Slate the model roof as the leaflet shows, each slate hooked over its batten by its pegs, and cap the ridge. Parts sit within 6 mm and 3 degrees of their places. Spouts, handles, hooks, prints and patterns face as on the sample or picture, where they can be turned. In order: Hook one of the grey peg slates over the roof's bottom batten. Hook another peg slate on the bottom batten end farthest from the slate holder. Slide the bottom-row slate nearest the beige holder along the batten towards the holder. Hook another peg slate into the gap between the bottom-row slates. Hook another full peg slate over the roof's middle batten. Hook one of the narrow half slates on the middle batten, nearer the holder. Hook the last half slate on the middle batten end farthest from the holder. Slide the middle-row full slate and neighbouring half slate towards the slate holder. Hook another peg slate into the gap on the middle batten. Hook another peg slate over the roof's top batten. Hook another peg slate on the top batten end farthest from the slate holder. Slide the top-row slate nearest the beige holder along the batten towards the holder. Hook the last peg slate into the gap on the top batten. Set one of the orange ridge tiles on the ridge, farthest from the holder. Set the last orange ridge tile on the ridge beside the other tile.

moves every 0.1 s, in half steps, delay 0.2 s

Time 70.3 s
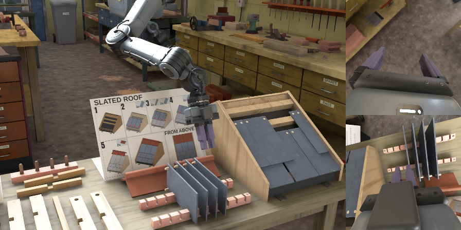C520 R527623522520589460409502458016e456551598 L520629838566574488456525414094e415530843

R503552499
R502536501
R500518500
R500506500
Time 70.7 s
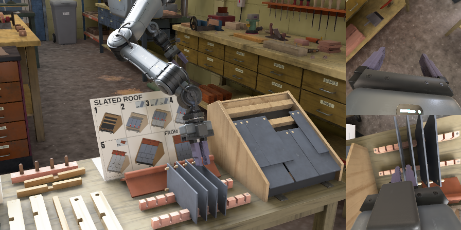C520 R525635520520588458409501458016e456555600 L520628838566574488456525414094e415530843

hold
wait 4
R502498501
hold
R500500500
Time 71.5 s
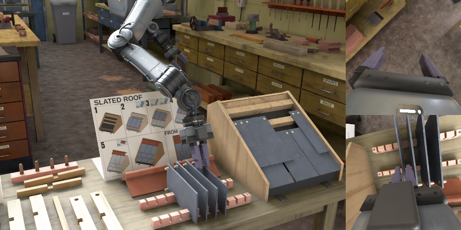C520 R525637520520588458409501458016e457555600 L520629838566574488456525414094e415530843

hold
R500500500500500500484
hold
hold
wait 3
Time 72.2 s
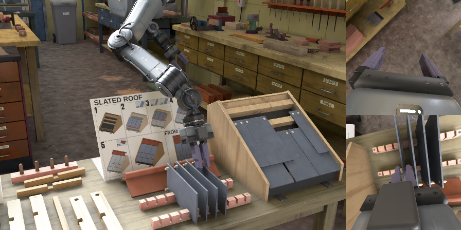C520 R525636520520588458409501458016e457555601 L520629838566574488456525414094e415530843

R500496500
R500478500
R501452498
R500426496497500501500
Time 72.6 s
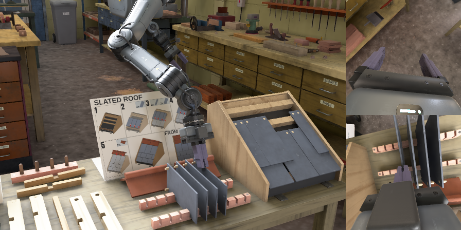C520 R525636520520589458409500458004e457555600 L520628838566574488456525414094e415530843

R499408497
R500398500e492488495
R501396498e503496495
R504396500
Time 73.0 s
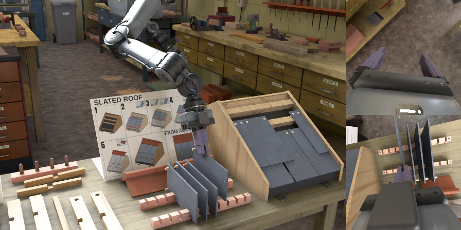C520 R525622520520588458409500458004e454552599 L520628838566574488456525414094e415530843

R512398503502502497500
R536414514508504491500e518466461
R563436528515504484500e526464460
R584468540521504478500e527470465
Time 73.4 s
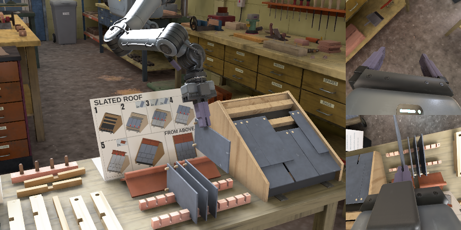C520 R526599521520589458409501458004e455549596 L520628838566574488456525414094e415530843

R593496544525506476500e532484473
R594508546525506476500e539502484
R595510545525506476500e535502487
R595510545525506476500e535506489
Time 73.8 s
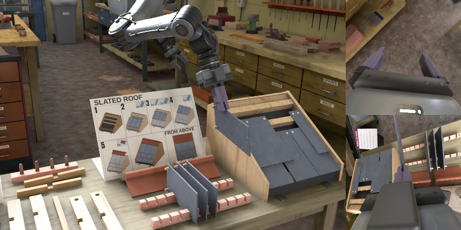C520 R542592529532590471409520464004e461543588 L520629838566574488456525414094e415530843

R593510544524506477500
R594508546523506475500
R594508546523508475500
R595508545525506476500
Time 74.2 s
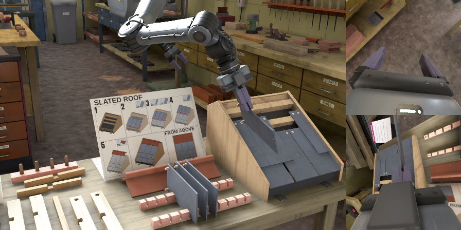C520 R563594539546588487413542474004e470545586 L520629838566574488456525414094e415530843

R594508542525506476500
R589508543525506476500
R579512544525508476500
R558522540524510477500
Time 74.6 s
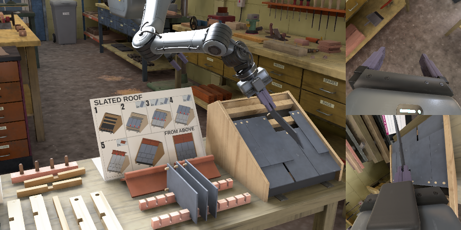C520 R584596549562579500422561488004e482552589 L520629838566574488456525414094e415530843

R535534537524510477500
R514546538526512479500
R499548535525514480500
R494542527520512484500e494542553
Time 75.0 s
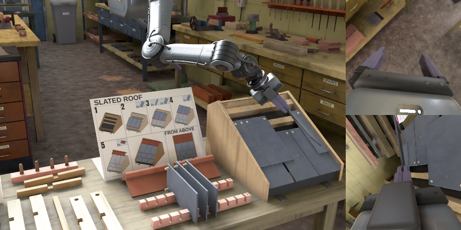C520 R598601558574566510433574506004e488561595 L520628838566574488456525414094e415530843

R497532519515508488500
R501516510510504492500
R499504502
hold
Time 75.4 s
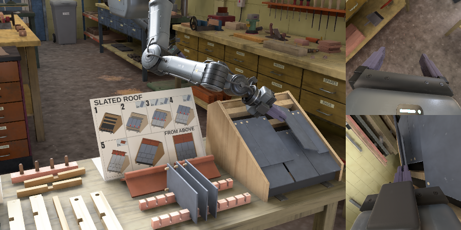C520 R598611564583555512444579524004e487570606 L520628838566574488456525414094e415530843

hold
R500506504499500497508
R499514509498498499500
R496520509497496505500
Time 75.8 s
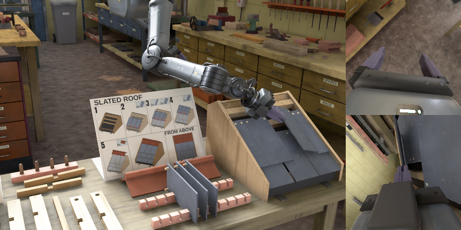C520 R597612565583554513445579526004e487570607 L520629838566574488456525414094e415530843

R493518507492492512500
R489522510490486520500
R489524510489484524508
R489524510490486522508
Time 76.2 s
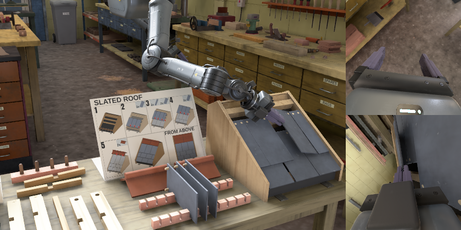C520 R597615566581557514441578522006e487570607 L520628838566574488456525414094e415530843

R490518508490488520508
R493512507492492512508
R498504503497496505508
R499502502499498502500
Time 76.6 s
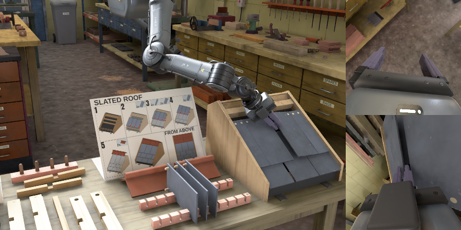C520 R595620568570570517428569511010e489566601 L520629838566574488456525414094e415530843

hold
R499504502500498500510
R499504502500498500505
R493508503500498504500
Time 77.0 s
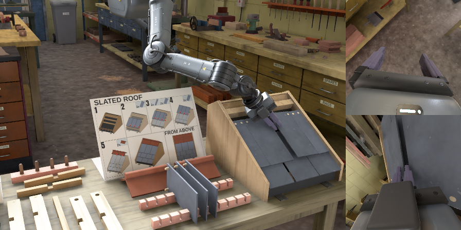C520 R595620568568571517427568509010e489566601 L520629838566574488456525414094e415530843

R493506503494492513500
R493504503489486524500
R493498500488482530500
R495486497487482527500
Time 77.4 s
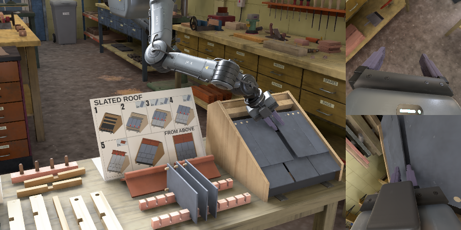C520 R596619568565574517425566506020e491564599 L520629838566574488456525414094e415530843

R494468491489486521500e522448455
R488454485492490516500e505436448
R467458469488494511500e476430449
R442474453483496508500e451442461
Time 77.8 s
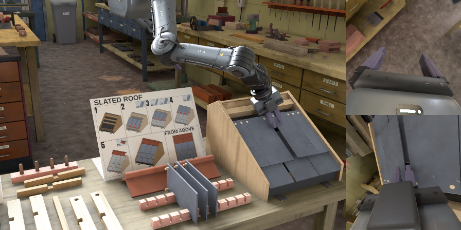C520 R594616567547586517413549491015e497555590 L520628838566574488456525414094e415530843

R420494446480496509500
R411508443477494509500
R408514440477494509500
R408514440477496509500e437498509
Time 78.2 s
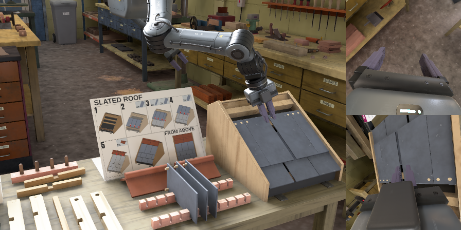C520 R582610558540591508410540482015e488543582 L520629838566574488456525414094e415530843

R408514440475496510500
R408514440475494510500
R408512440476494511500e443512525
R408512440476496511500e451532540
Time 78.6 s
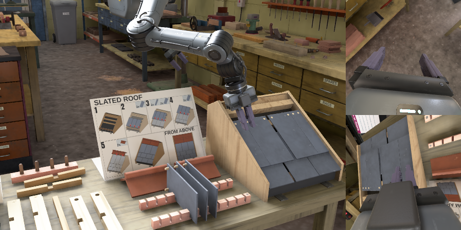C520 R562613545533594492409530472015e474542583 L520629838566574488456525414094e415530843

R408514443475496510500e451534542
R408514443475494510500e453532543
R408512440475496510500e456530546
R409514441477496509500e458520542
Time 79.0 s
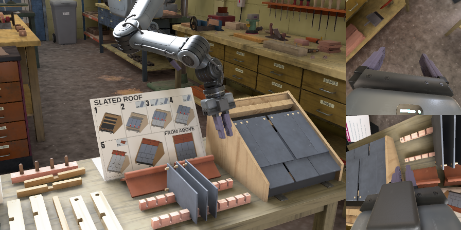C520 R541616532526593476408517464015e462546591 L520628838566574488456525414094e415530843

R423532450480496509500e465510532
R441552462483496508500
R468564479491498503500
R492566495
